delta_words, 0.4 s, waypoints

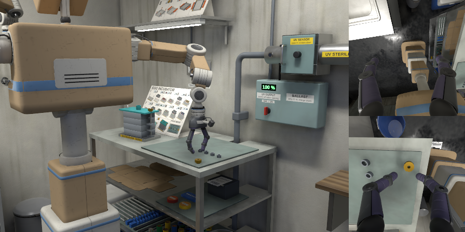R 96 391 1370, 0 100 1, -77 0 -64, 41, tips 0 -29 146, 0 28 146. L -746 60 1550, 0 100 1, 82 0 58, 126, tips 0 75 146, 0 -74 147. Base. Camera 458, 0 18 98, 100 1 0

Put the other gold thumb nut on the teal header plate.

R right 2 down 9 near 6 tipnear 1 open 1t500500500i500500500 L away 1 tipaway 0 B500500500
